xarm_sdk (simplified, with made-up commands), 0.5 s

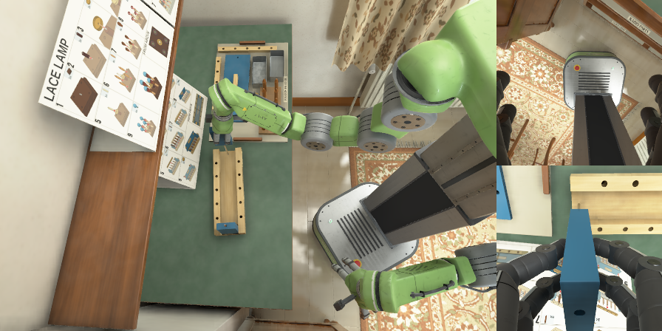R 496 -515 202, 18 -8 -98, 40 92 0, 15, tips 19 -15 146, 18 16 146, -18 16 146, -18 -16 146. L 373 117 221, 0 0 -100, 0 -100 0, 126, tips 18 74 147, 18 -74 147, -18 -74 147, -18 74 147. Base. Camera 559 -8 1213, -9 -33 -94, -88 46 -8
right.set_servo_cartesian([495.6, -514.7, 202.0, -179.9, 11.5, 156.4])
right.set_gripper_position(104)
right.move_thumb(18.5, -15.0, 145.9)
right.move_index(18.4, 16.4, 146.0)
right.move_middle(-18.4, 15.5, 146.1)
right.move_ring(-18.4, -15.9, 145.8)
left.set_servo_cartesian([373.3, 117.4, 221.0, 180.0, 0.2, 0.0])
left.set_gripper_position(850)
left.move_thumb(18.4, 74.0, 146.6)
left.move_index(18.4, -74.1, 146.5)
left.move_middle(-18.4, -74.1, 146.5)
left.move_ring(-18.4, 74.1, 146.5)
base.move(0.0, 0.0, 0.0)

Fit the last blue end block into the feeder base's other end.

right.set_servo_cartesian([494.7, -514.3, 168.4, -179.9, 11.5, 156.4])
right.set_gripper_position(5)
right.move_thumb(18.5, 8.9, 134.0)
right.move_index(18.4, -18.4, 126.3)
right.move_middle(-18.4, -18.5, 126.0)
right.move_ring(-18.4, 18.3, 126.5)
left.set_servo_cartesian([373.0, 117.6, 221.1, 180.0, 0.1, 0.0])
base.move(-0.1, 0.0, 0.0)
